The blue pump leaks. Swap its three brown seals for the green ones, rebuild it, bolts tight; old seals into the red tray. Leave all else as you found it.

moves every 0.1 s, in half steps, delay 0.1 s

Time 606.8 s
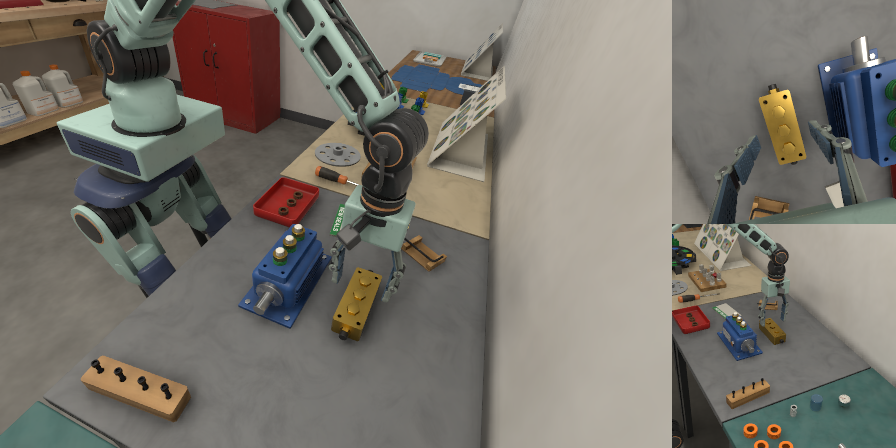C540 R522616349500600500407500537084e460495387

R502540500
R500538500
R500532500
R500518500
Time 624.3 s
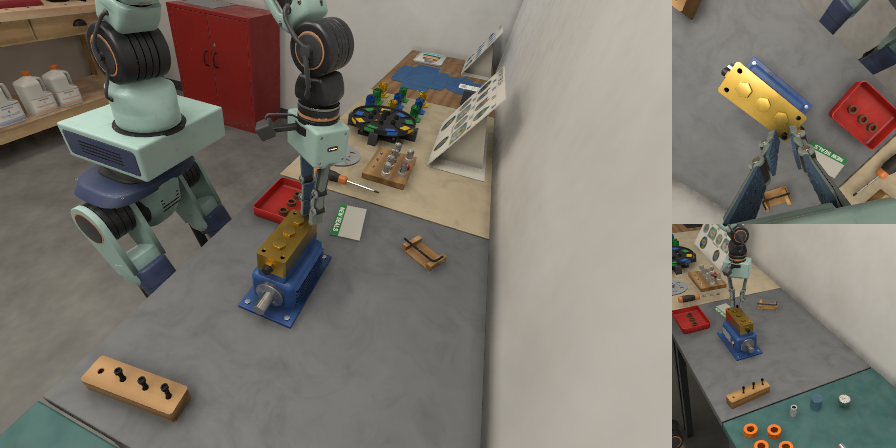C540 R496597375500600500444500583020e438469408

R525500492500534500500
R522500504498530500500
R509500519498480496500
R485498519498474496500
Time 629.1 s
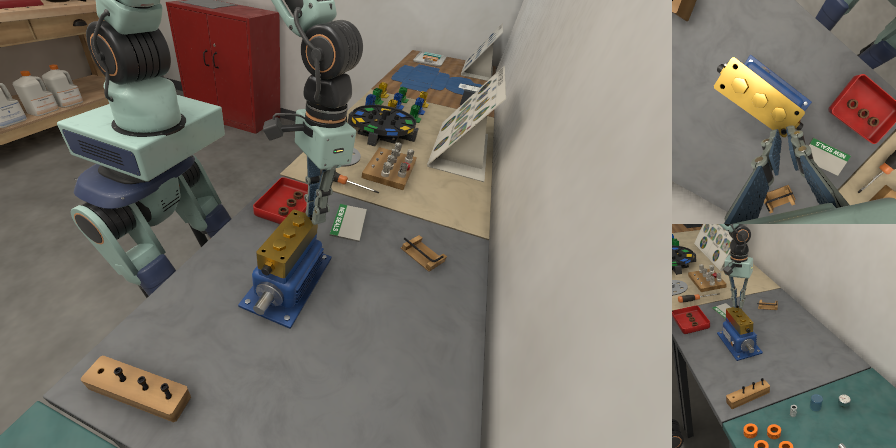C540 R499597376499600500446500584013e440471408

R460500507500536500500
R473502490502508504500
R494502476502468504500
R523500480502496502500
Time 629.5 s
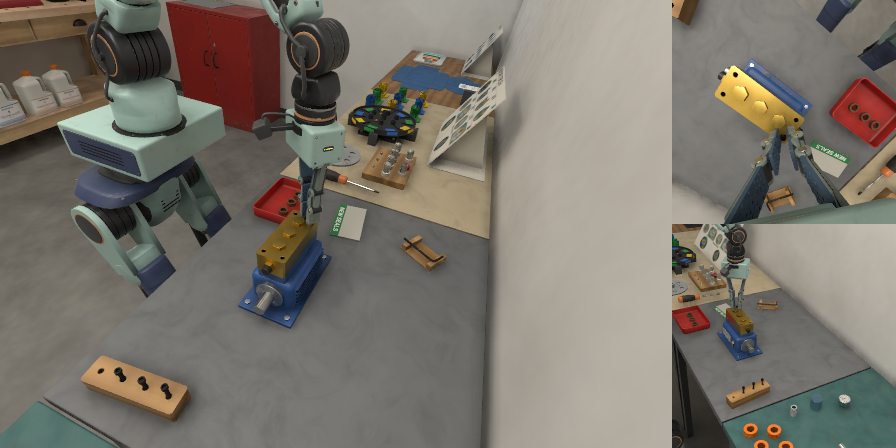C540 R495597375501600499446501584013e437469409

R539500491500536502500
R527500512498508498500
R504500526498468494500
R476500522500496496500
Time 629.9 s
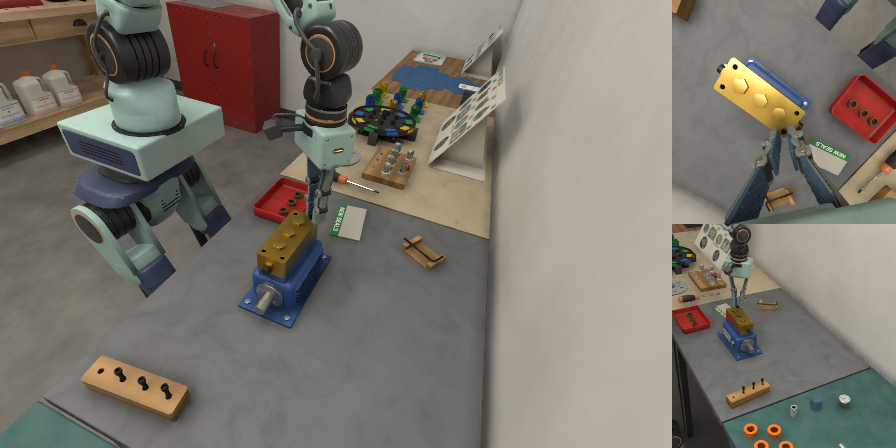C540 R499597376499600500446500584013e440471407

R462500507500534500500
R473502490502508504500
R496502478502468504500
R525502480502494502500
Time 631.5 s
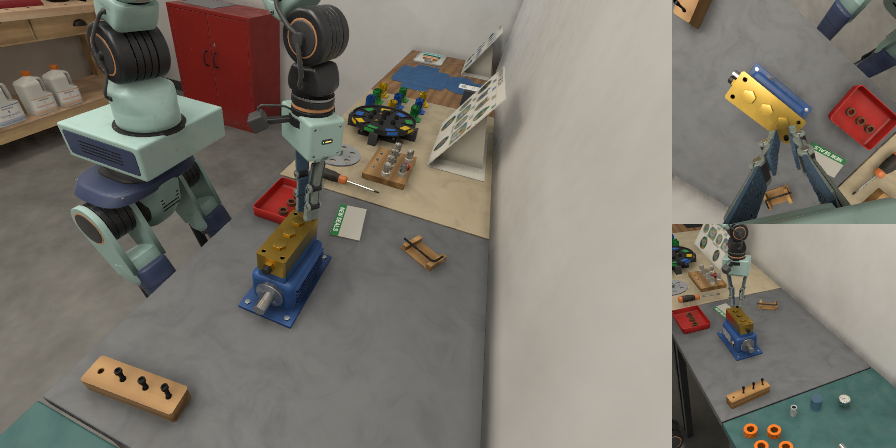C540 R494593373500600500447500585018e434468408

R433494431500478500500
R424500421500474500500
R424502419500472500500
R422504419500472500500
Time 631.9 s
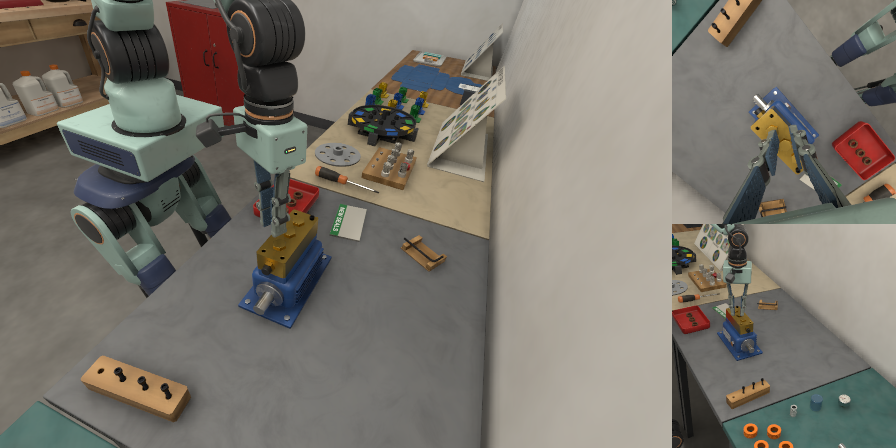C540 R478591357501600500432500573021e428466405

R422508419500472500500
R424516419498472502500
R426528421498474502500
R428540423500474500500e494522450
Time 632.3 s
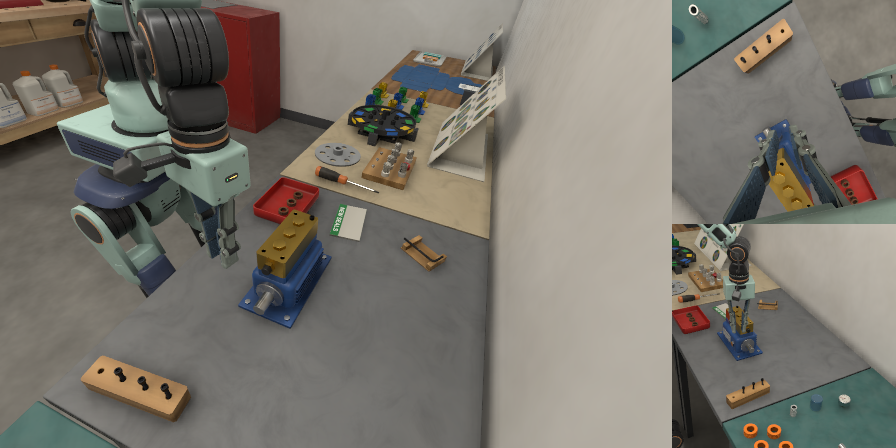C540 R461594340500600500418500557021e423468398

R428550425500474500500
R433552427498474500500
R433552429498476500500
R435550433498476500500
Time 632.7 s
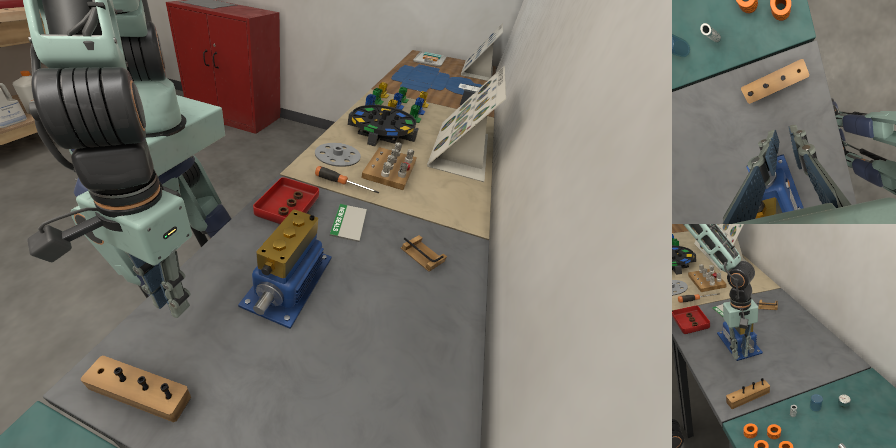C540 R445604323500600501408500540021e421474385

R441546438498478500500
R459538455498486500500
R474530472498490500500
R489514489
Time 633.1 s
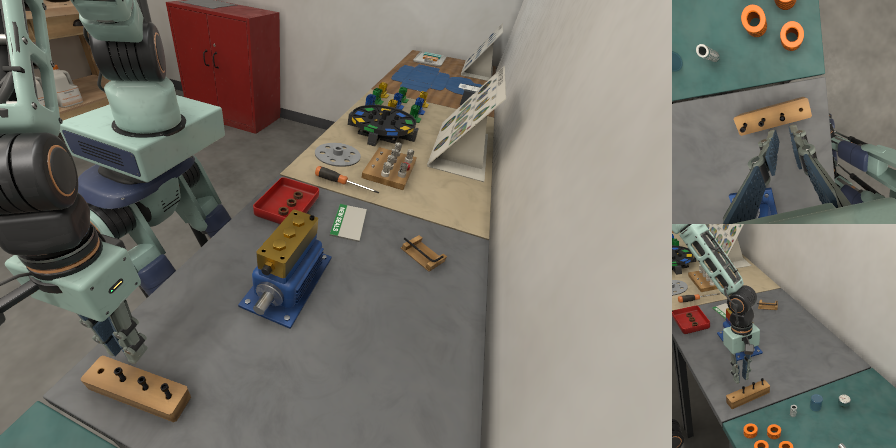C540 R434614312500600501404500527021e416482372

hold
R500500500
hold
hold
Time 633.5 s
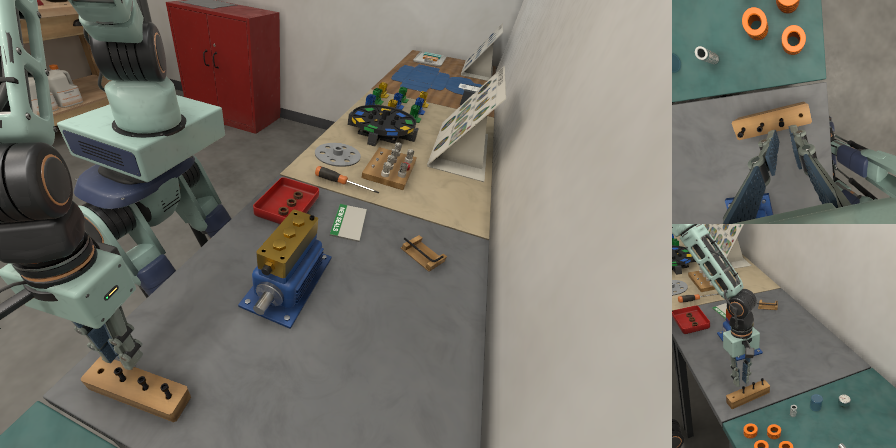C540 R433615311500600500403500526021e416483371

hold
R497504486
R494508472
R494514478
R497518492
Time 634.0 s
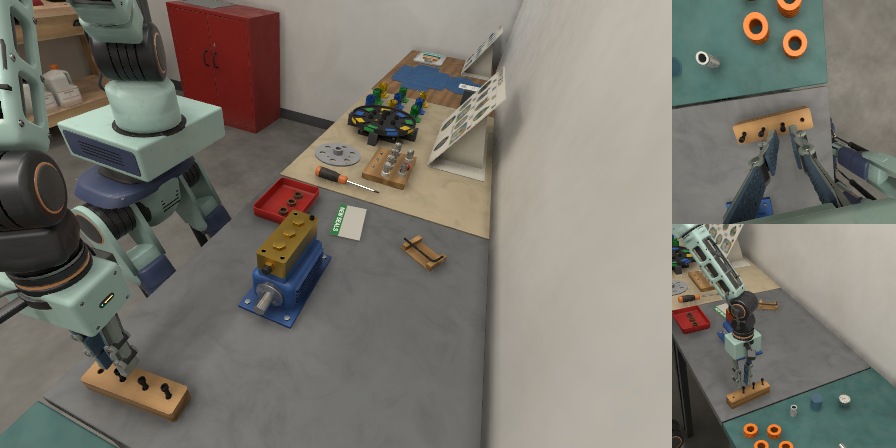C540 R432616308500600500403500526021e415485369

R500514500
R500510500
hold
hold
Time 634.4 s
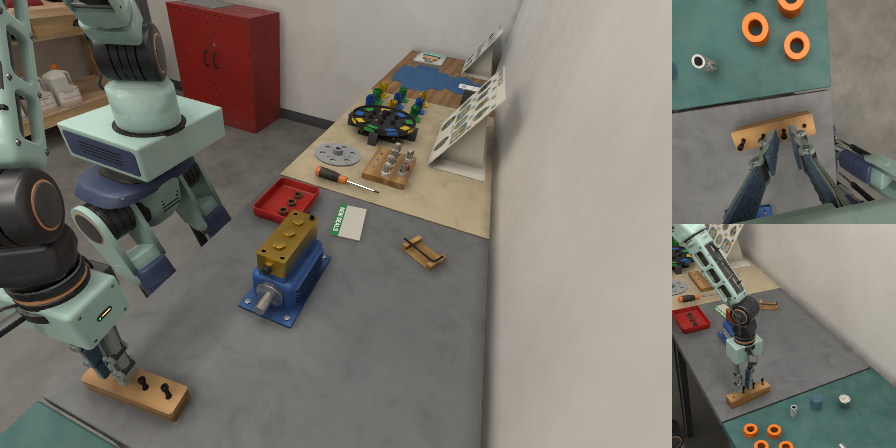C540 R432619307500600500403500526021e416487367

R500500500500500500486
hold
hold
hold
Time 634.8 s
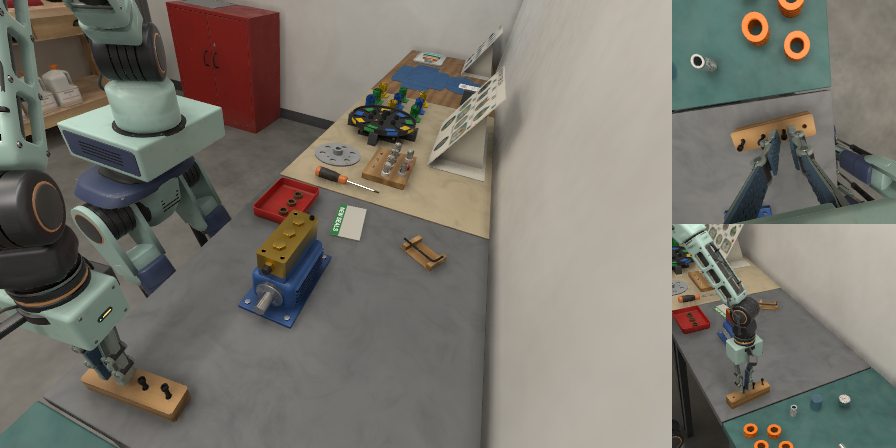C540 R432619307500600500403500526016e416487367

hold
hold
R500500500500500500497
hold
hold
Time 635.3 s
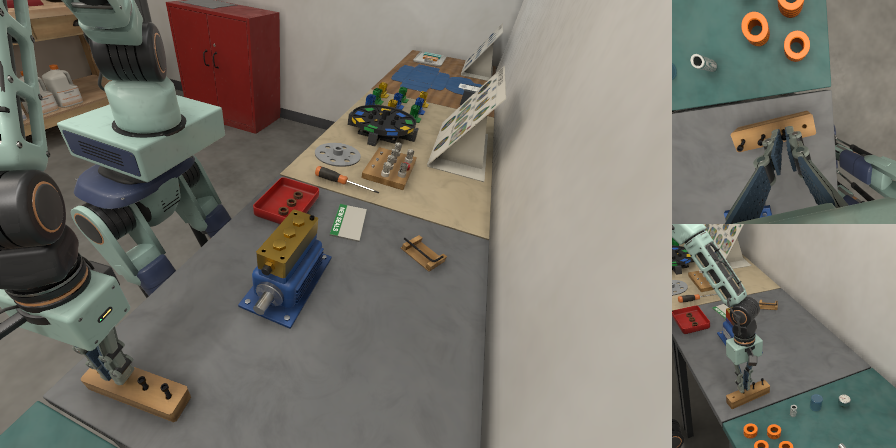C540 R432619307500600500403500526009e416487367

hold
hold
R500478500
R500456500
R500440500
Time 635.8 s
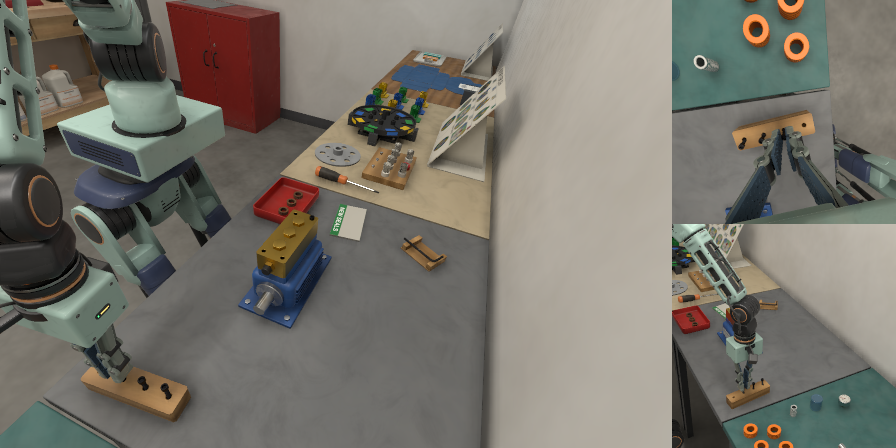C540 R432616307500600500403500526008e415486367

R502436502
R511440513500498500500
R524450530500494500500
R544456553500488500500
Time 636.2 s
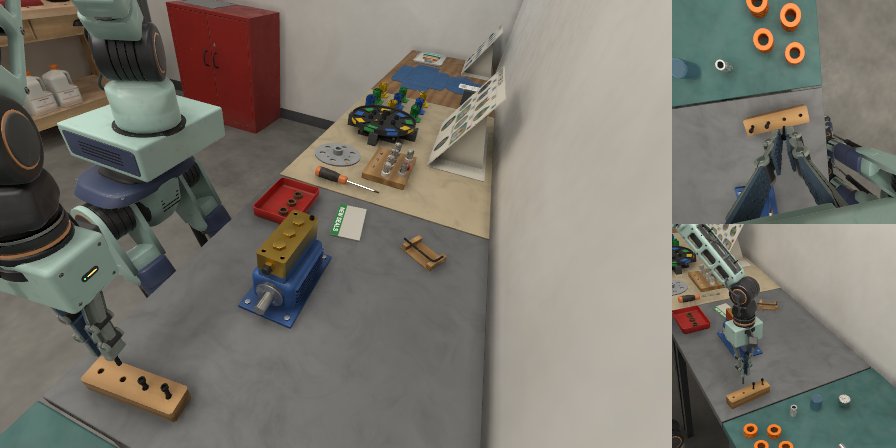C540 R433604308500600500403500525008e414479374

R557458572502484500500
R564458584502482500500
R568458585500482500500
R568458583500484500500
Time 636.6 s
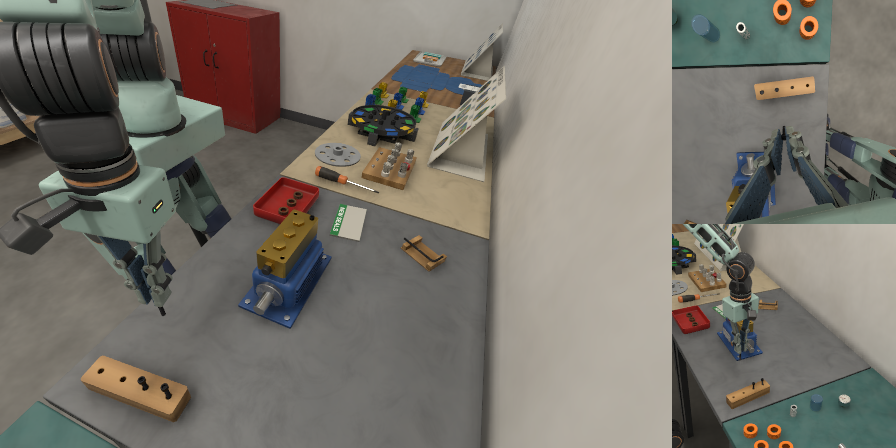C540 R447594324500600500401500513008e416472387

R570456585502482500500
R570458587502482500500
R570462587502482500500
R571472589502482500500
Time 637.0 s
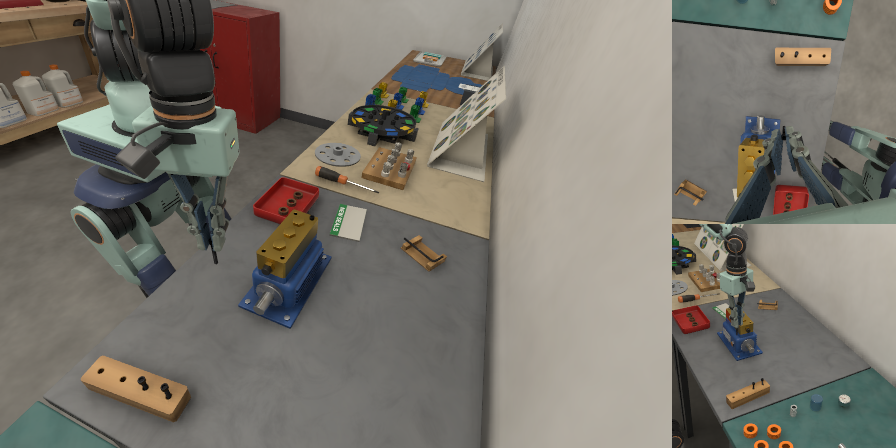C540 R462584343500600499400500500008e417466400

R573482589502480500500
R573490589502480500500
R571498589502482500500
R568502585502482500500
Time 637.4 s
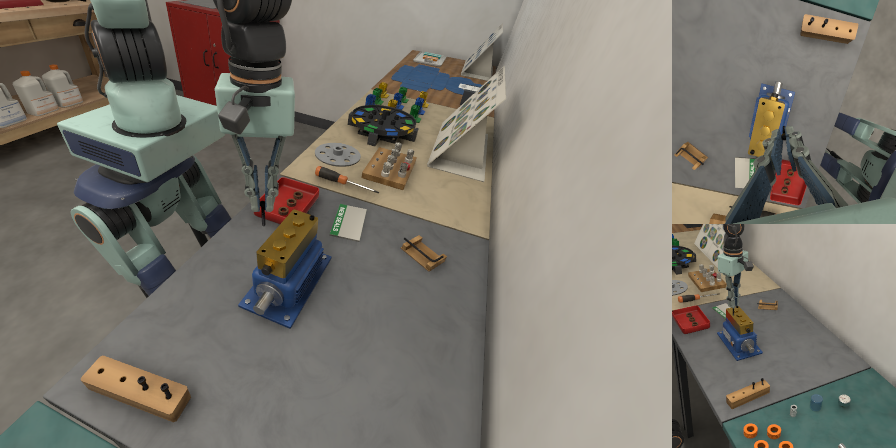C540 R478581363500600500401500485008e419464408

R561506574500484500500
R544512553500490500500
R526516532502494500500
R511512513502496498500
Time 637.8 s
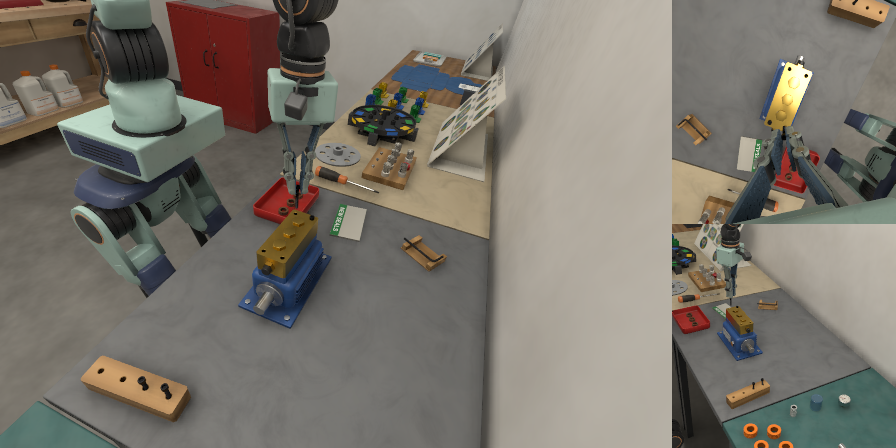C540 R490583377499600499403499475008e423464410

R504504504
hold
hold
hold
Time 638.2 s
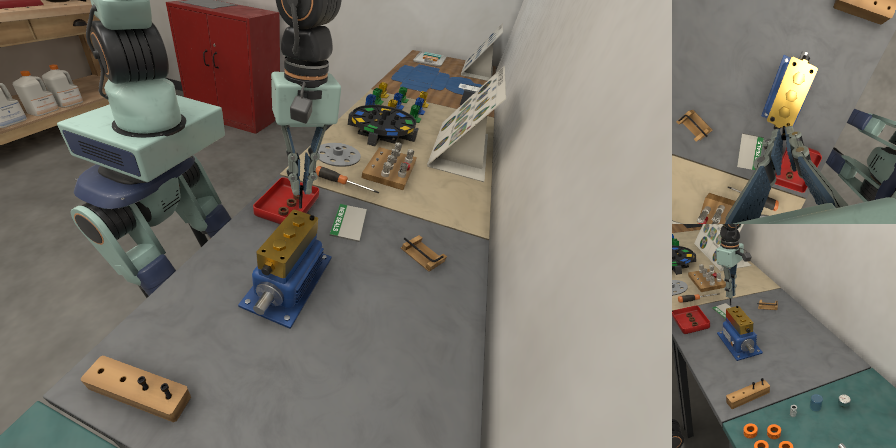C540 R491583378500600500403500474008e424465409

hold
R490508499
R484514499
R488514499
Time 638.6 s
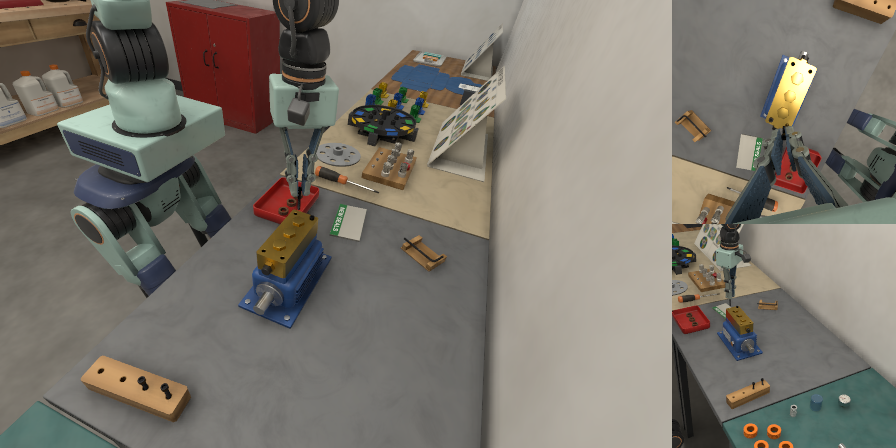C540 R489585378500600500403500474008e424464409

R496512500
R500510500
R500506500
R500504500
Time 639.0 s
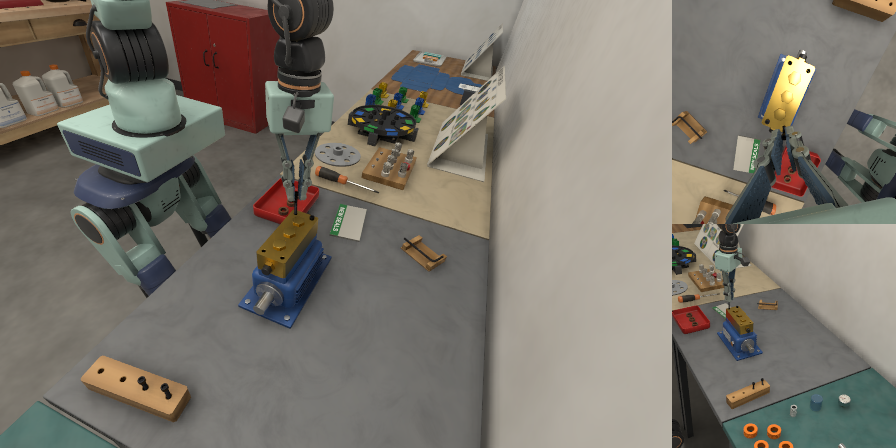C540 R489587378500600500403500474008e424465409

hold
hold
hold
R500514500
R500528500
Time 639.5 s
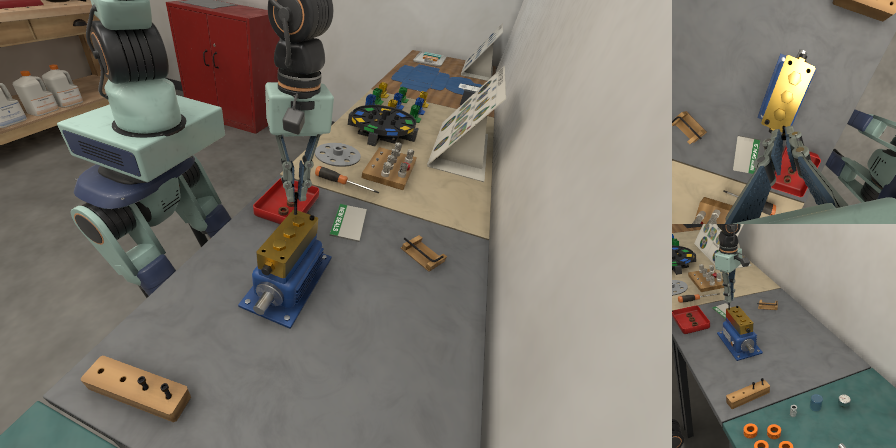C540 R488587378500600500403500474008e424465408

R500528500
R500518500
R500510500
hold
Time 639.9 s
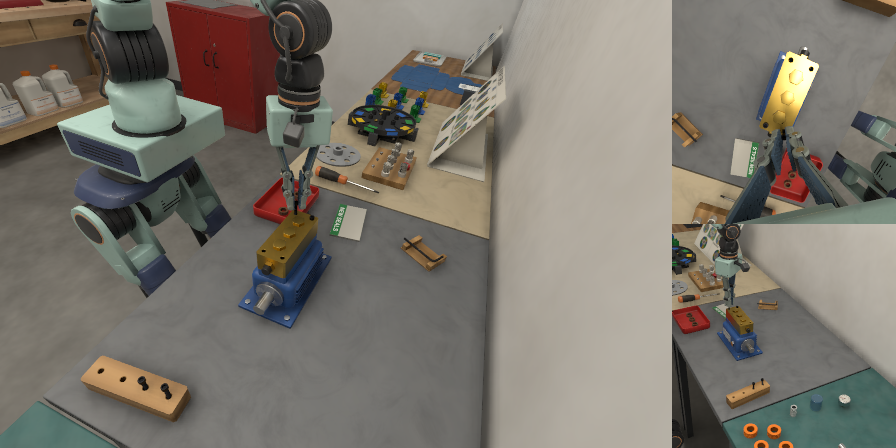C540 R489593378500600500403500474008e427466406

hold
hold
R500498500500500500511
hold
hold
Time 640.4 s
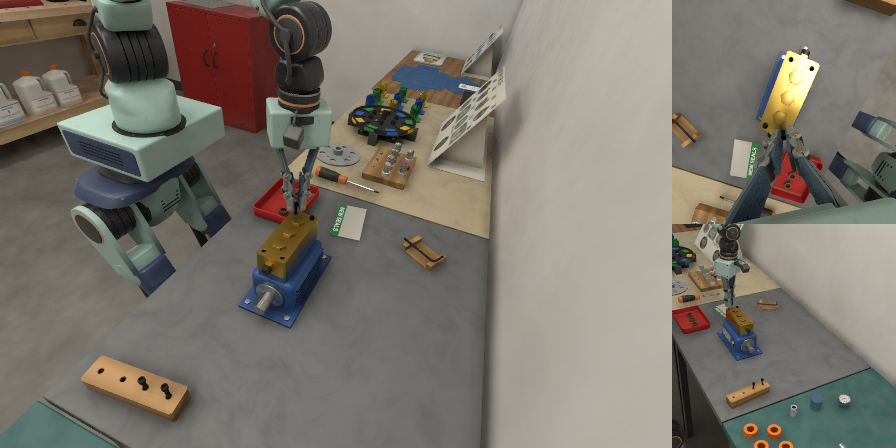C540 R489593378500600500403500474008e427466406

hold
hold
hold
R500508500
R500524500
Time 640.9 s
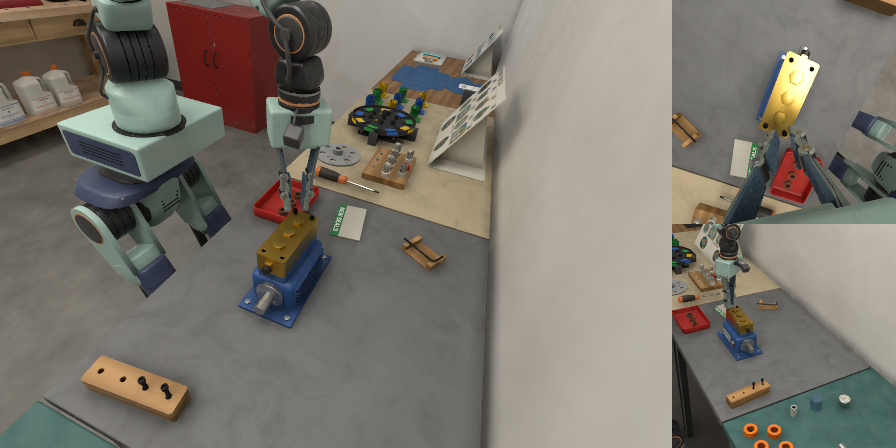C540 R489593378500600500403500474020e427466406

R502526502500492500500
R506514504500478500500
R511502511500492500493
R516500521500532500500
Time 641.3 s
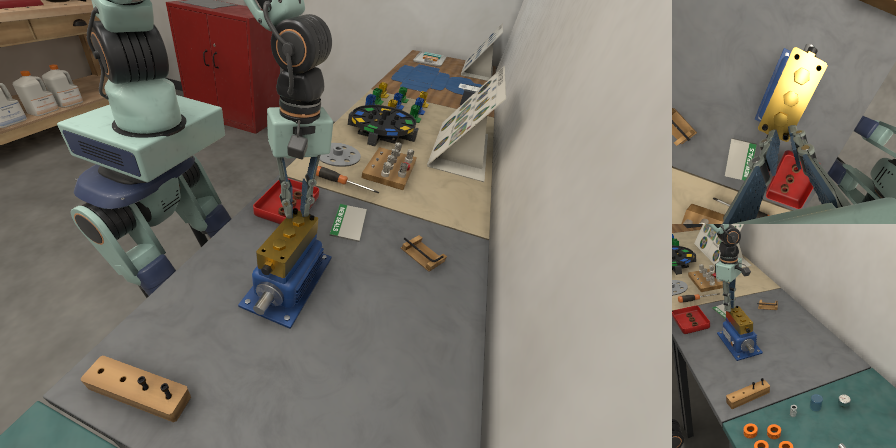C540 R489597378500600500406500467020e429468404

R504500522500530500500
R483500513502482498500
R477500494502474496500
R480500469500520498500
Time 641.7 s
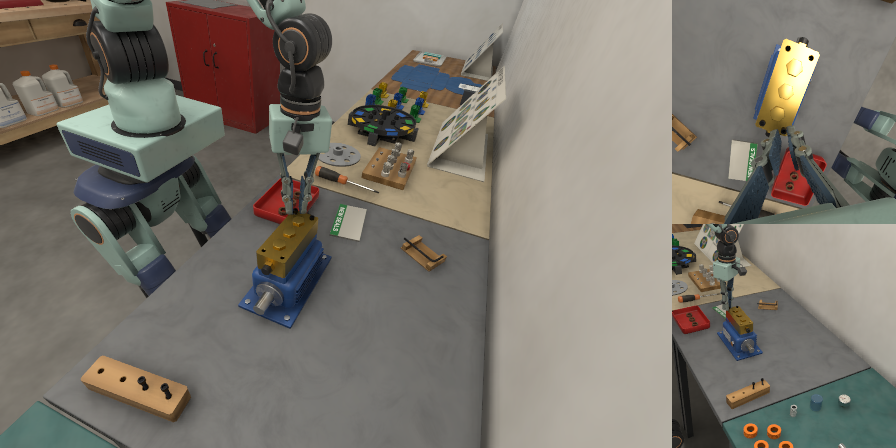C540 R488597381500600500404499472013e429467406

R498500466500526502500
R515502479500482504500
R522500504500476502500
R522500530500522500500
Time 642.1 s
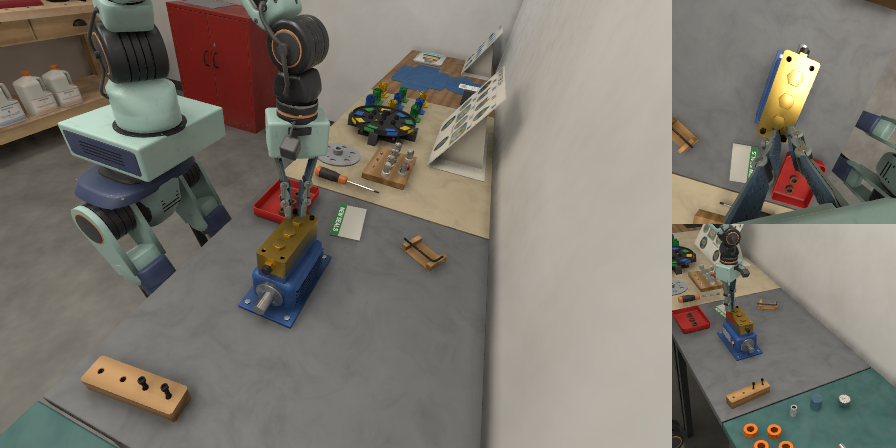C540 R488597377501600500403501476013e429468403

R504500534500526500500
R485500521500480498500
R476500496500474498500
R478500472500522498500
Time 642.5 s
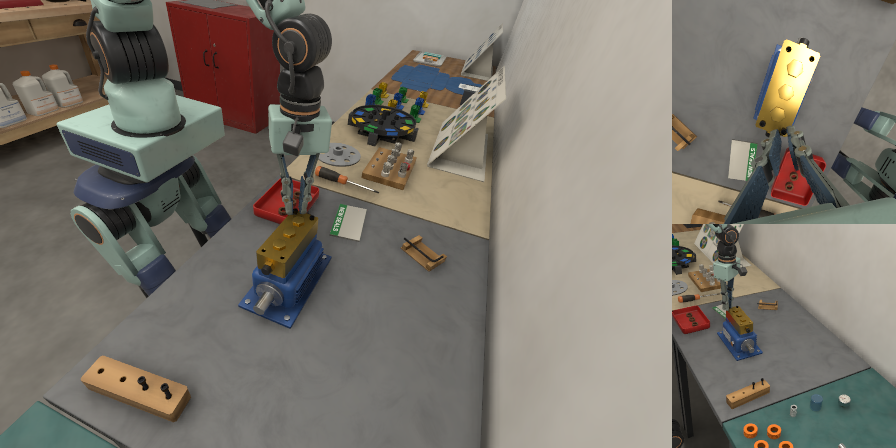C540 R488597381500600500404499471013e429467405

R496500466500528500500
R515500479500482502500
R524500504500476502500
R524500530500520502500
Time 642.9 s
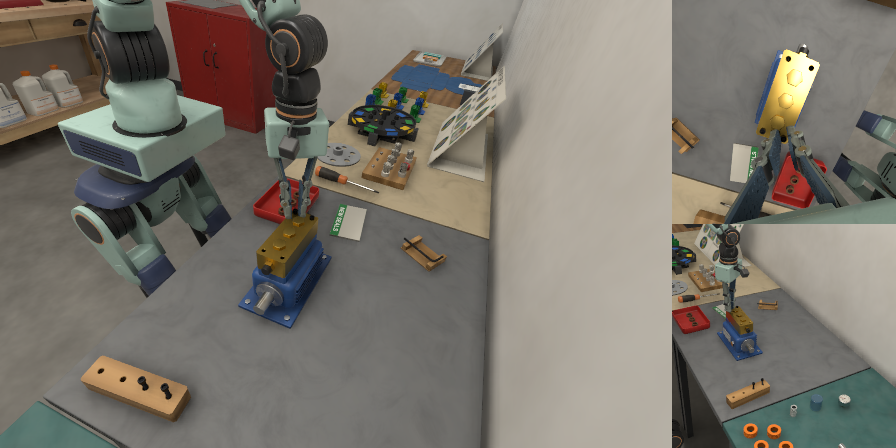C540 R488597377501600500403501477013e429467404

R506500534500526500500
R484500523500480498500
R474500500502474498500
R476500472502520498500
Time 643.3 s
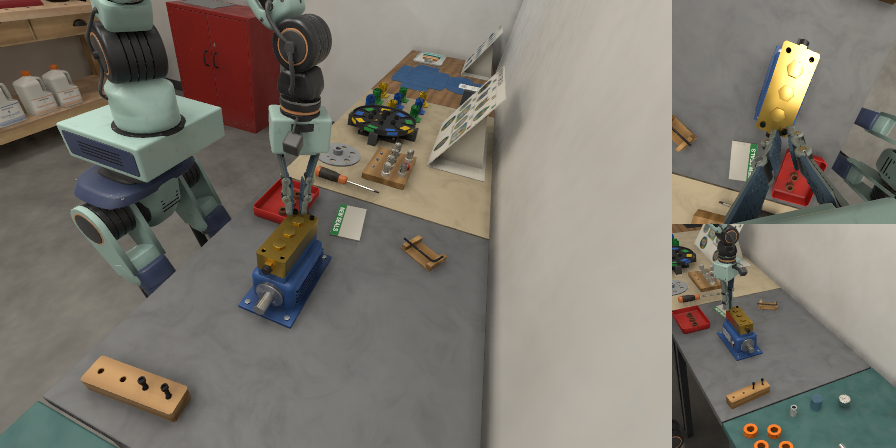C540 R488597381500600499404499472013e429467405

R496500466500528500500
R515500479500482504500
R524502504500476504500
R526500530498522500500
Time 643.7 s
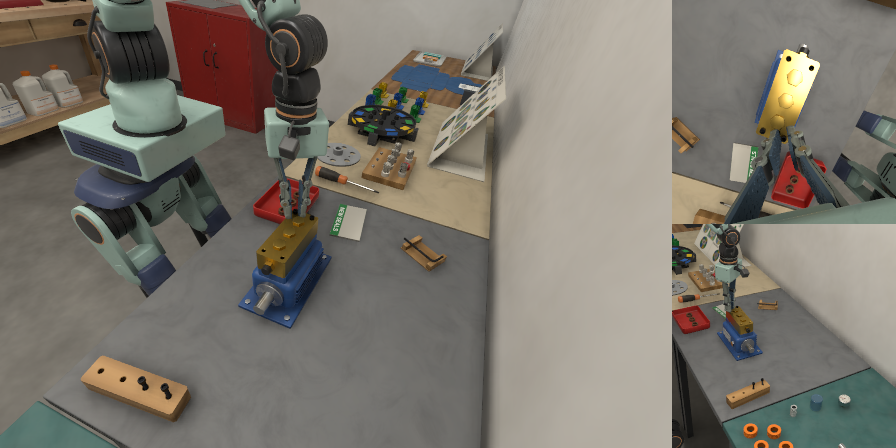C540 R488597377500600501404501471013e429468403

R506500534498528498500
R484502523502480498500
R474500498502474498500
R476500470500522498500
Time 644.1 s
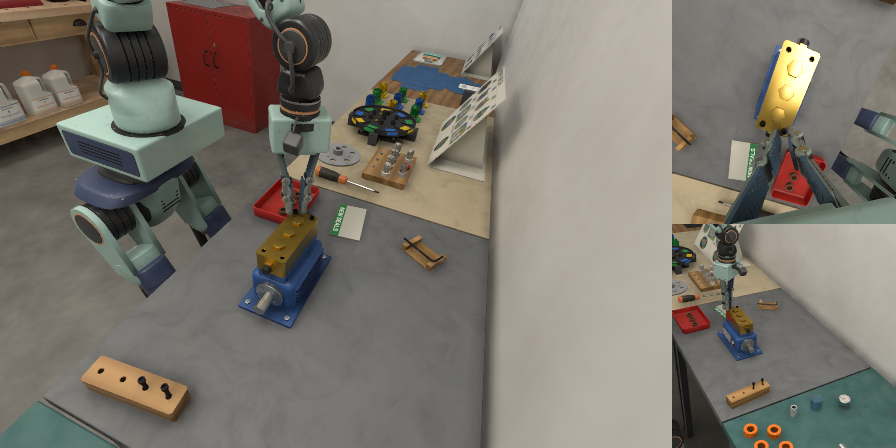C540 R488597381499600500404499471013e429467405

R494500466500528500500
R515502479500484504500
R525500506500476504500
R526500530498522502500
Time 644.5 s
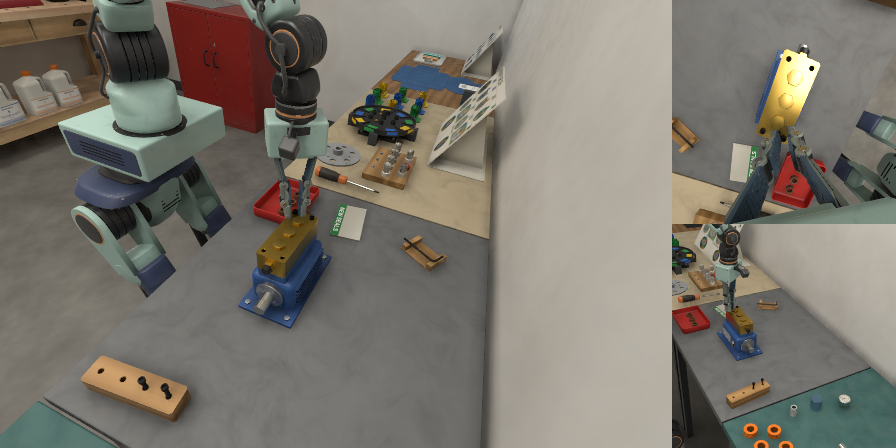C540 R488597377500600500404501471013e429468403

R506500534500528500500
R483502521502480496500
R474502496502474496500
R476500470500522500500
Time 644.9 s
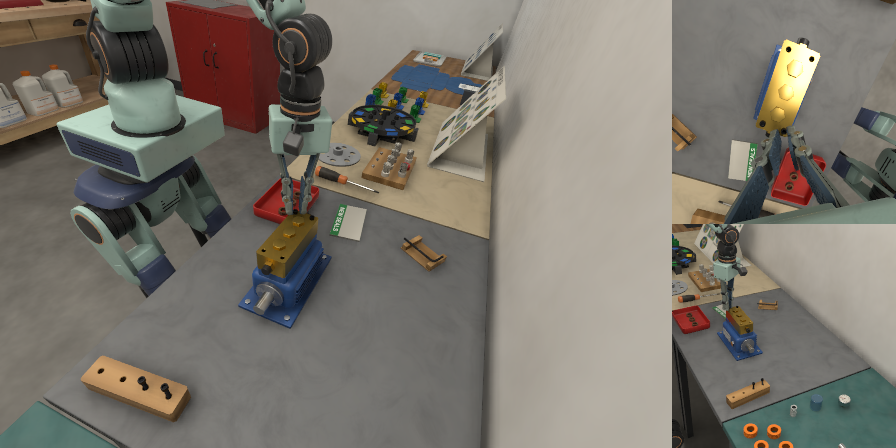C540 R488597381499600500403499477013e428467405

R481500463500544502500
R480502471500530502500
hold
hold
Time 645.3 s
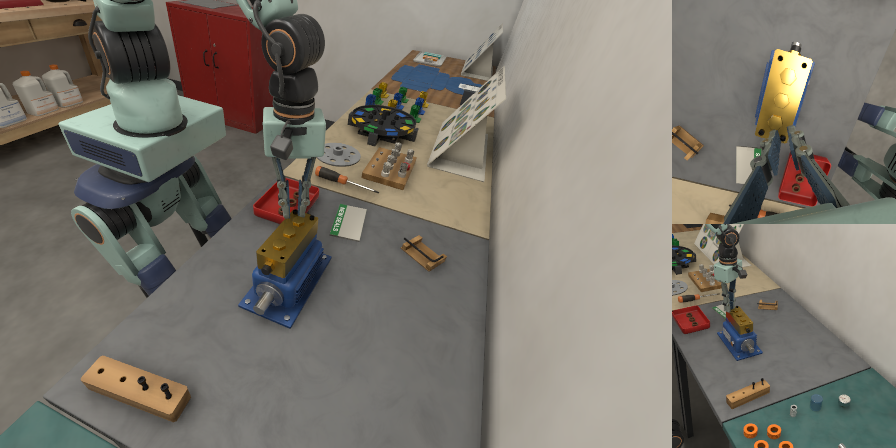C540 R488597378502600501401502486015e427467405

R477502488498504506500
hold
R477502488
R489502491498486506500
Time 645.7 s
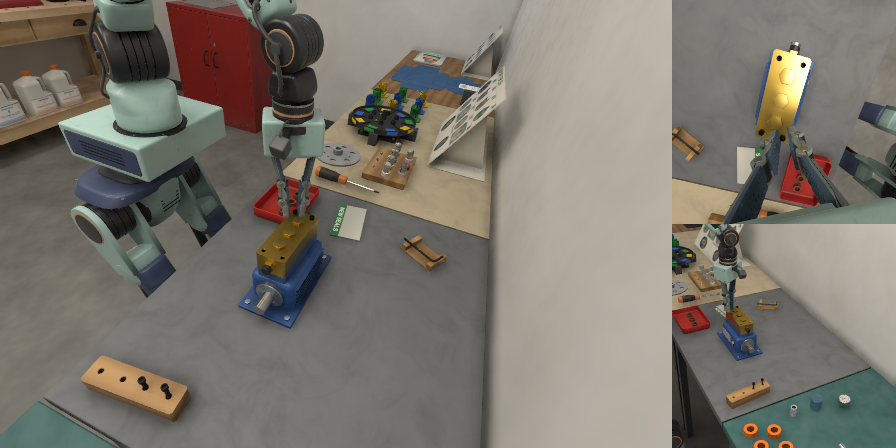C540 R488597378502600501401502486015e427467405

R512502495498456506500
R525502508498470504500
R526500528498520502500
R500500502500500500500
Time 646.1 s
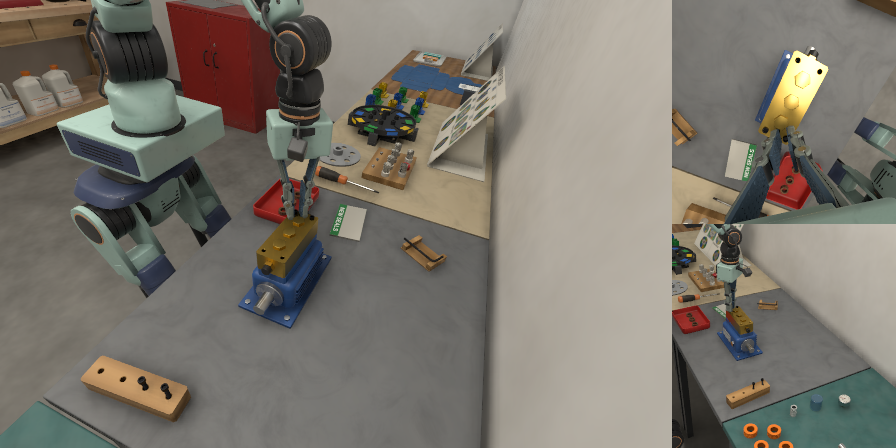C540 R489597377500600500405500468014e429468403

hold
hold
hold
hold
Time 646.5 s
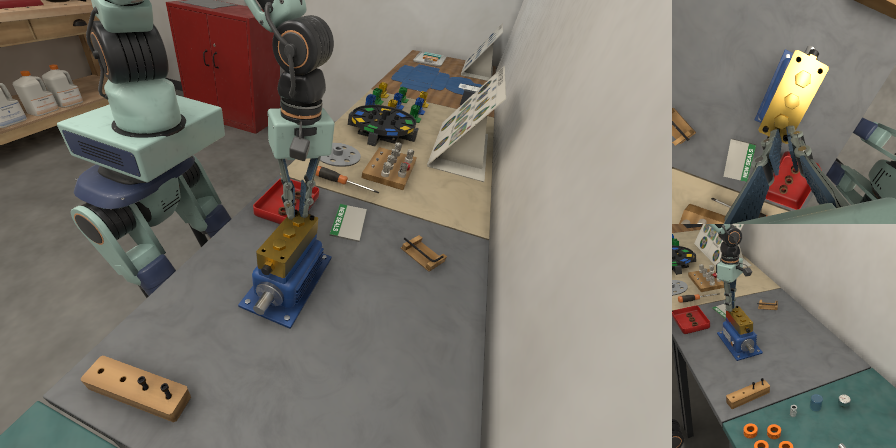C540 R489597377499600500405499468013e429468403

R491500513500492498500
R480502522500490498500
R478500500500522498500
R488500475500546500500
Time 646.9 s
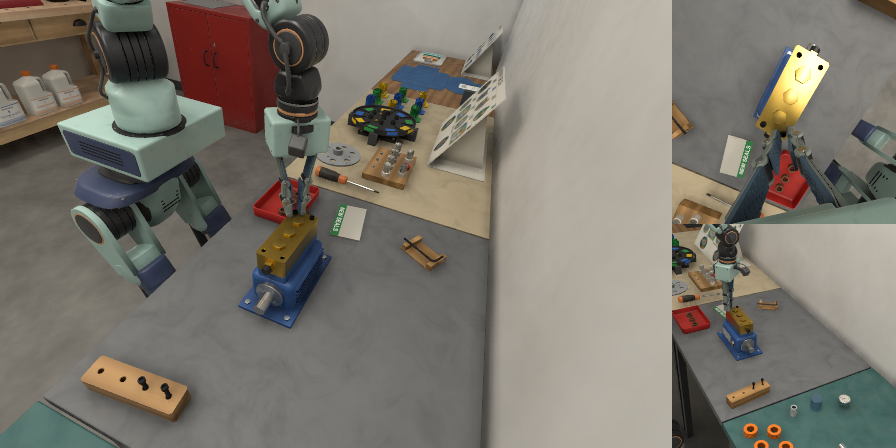C540 R487597380501600500407500464013e428467405

R508502475500510502500
R525502492500468502500
R530500520500494502500
R523500534498536500500
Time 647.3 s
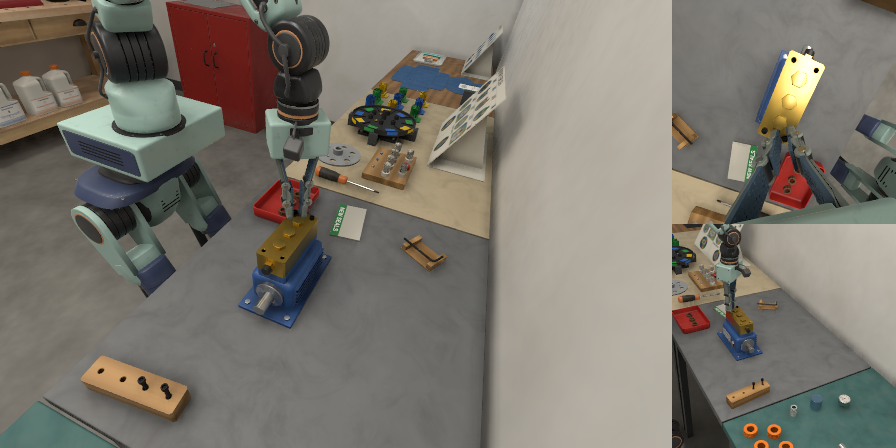C540 R489597377501600501405501468013e429468403

R500502530500506498500
R481502513502466496500
R477502486502494496500
R484500467502536498500
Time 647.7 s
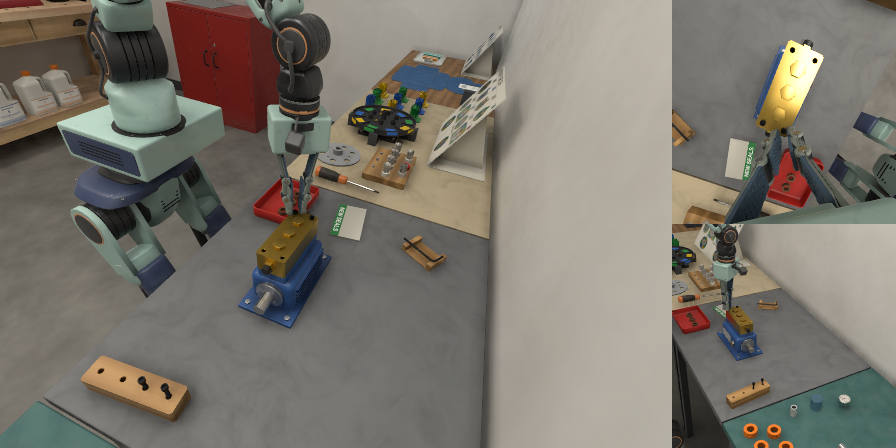C540 R488597381500600499405500468013e428467405

R508502473502508502500
R525502492500470504500
R531500518500496502500
R523500534498534500500
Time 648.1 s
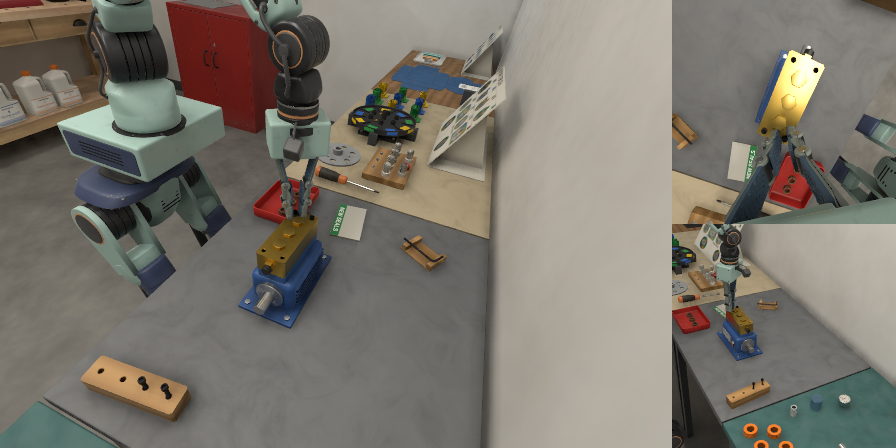C540 R489597377500600501405500469013e429468403

R500502532500508496500
R479502520504466496500
R477502486502494498500
R483502465502536500500
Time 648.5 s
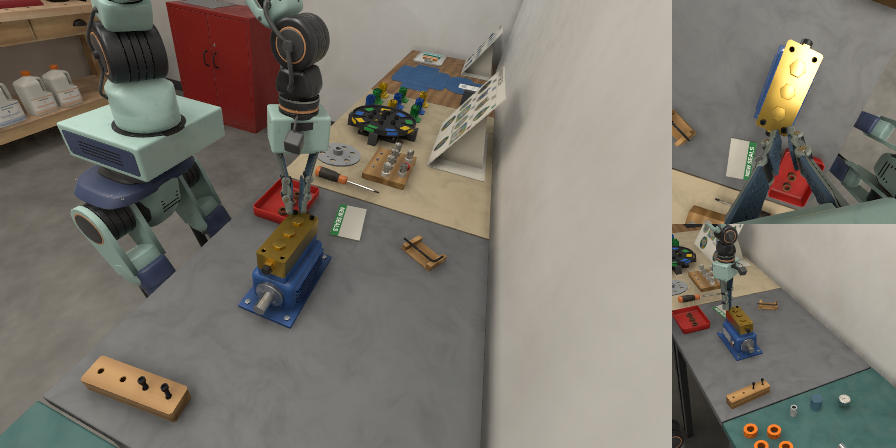C540 R488597381500600499405500469013e428467405

R502500472500524502500
R513498485500492502500
R512490497500486502500
R506480496498496500508
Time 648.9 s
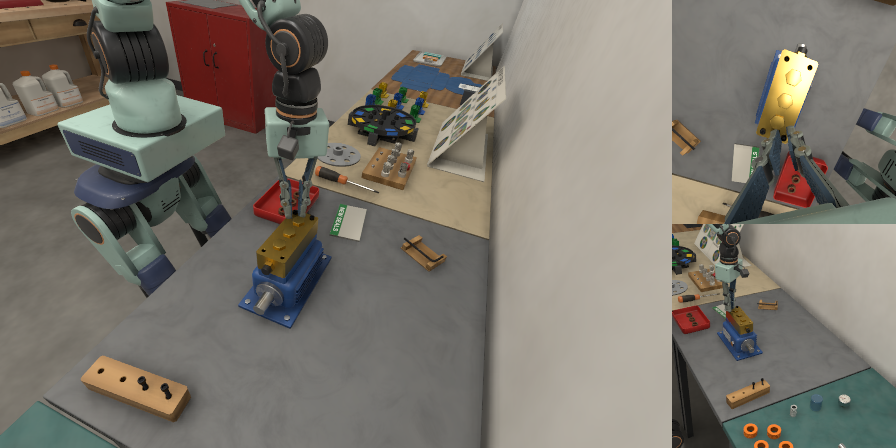C540 R488597377501600501403501477013e428467404

R489474483498502500500
R473474462500508500500
R457484433502516500500
R441496412500520500500
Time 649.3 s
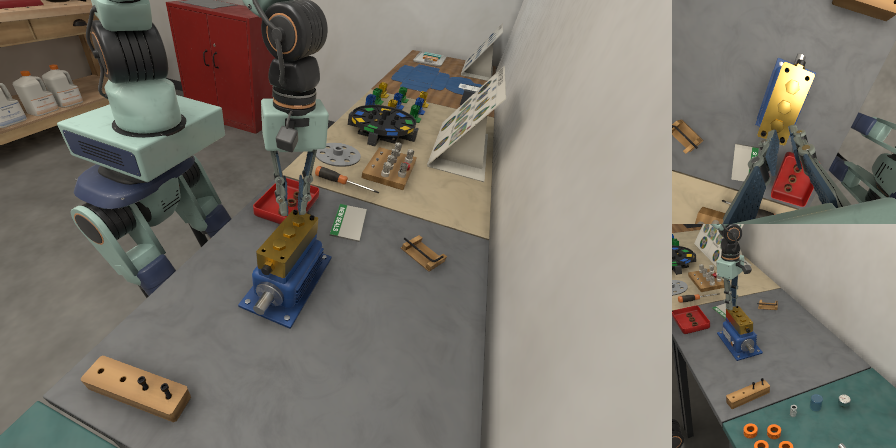C540 R486592373501600500403501477021e425466405

R433502401500522500500
R433504401500522500500
R435510402500522502500
R435518400500522502500
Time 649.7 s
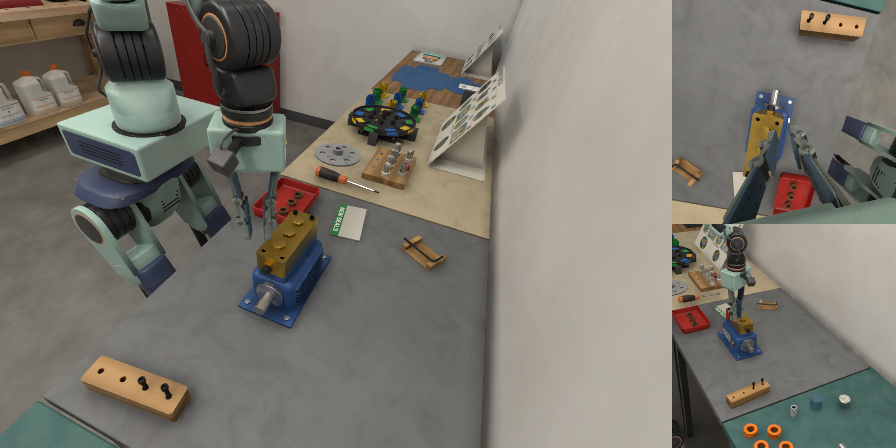C540 R473591353501600501400501493021e421467399

R437532406500520500500
R437546408498520500500
R441556410498520500500
R443560412498518500500
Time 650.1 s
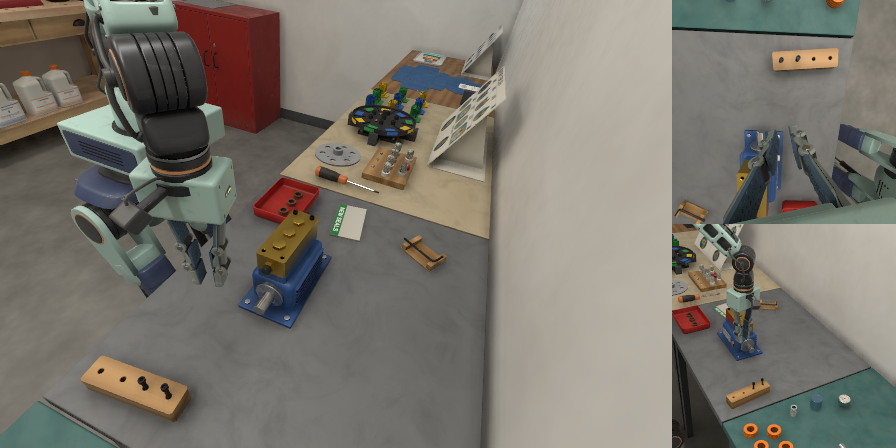C540 R458598331501600501400501509021e420472387

R444558416498518500500
R448554424498516500500
R462544443498512500500
R477534464498508500500
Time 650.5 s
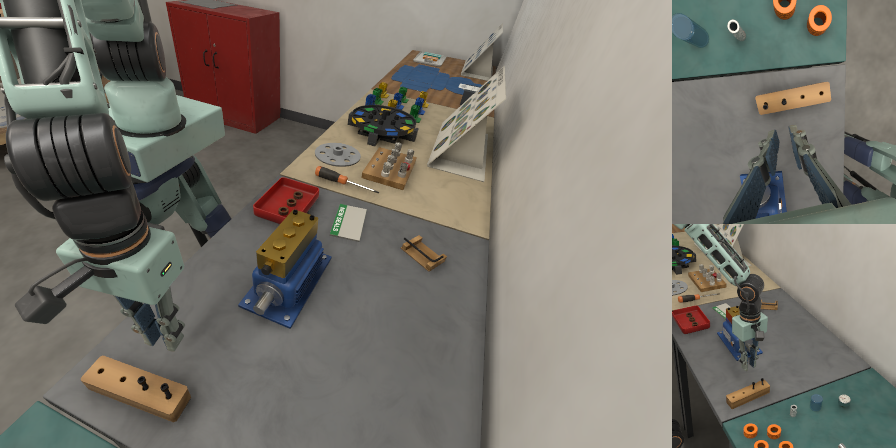C540 R446611313501600501402501522021e418482372

R491518483
R498506496498502500500
hold
hold
